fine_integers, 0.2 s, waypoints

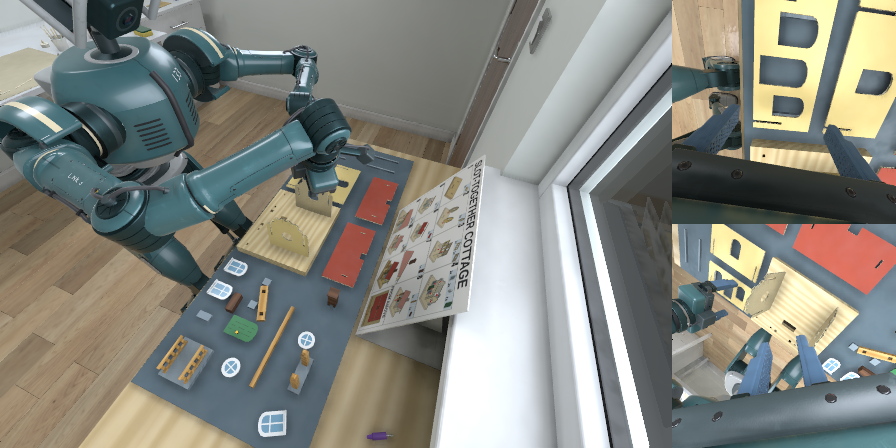R 504 -39 251, -27 33 -90, 60 -68 -43, 30. L 370 188 74, 1 -2 -100, 99 -12 1, 100. Base. Camera 707 -468 679, -20 62 -76, 93 37 5
50440,-3940,25071,-25402,-9557,1990,2997,37021,18825,7387,23382,20725,-93,10003,0,0,0

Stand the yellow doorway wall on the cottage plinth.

50816,-5390,26177,-22300,-9856,3634,2997,36978,18308,6687,22349,22004,-109,10003,-12,-5,-1
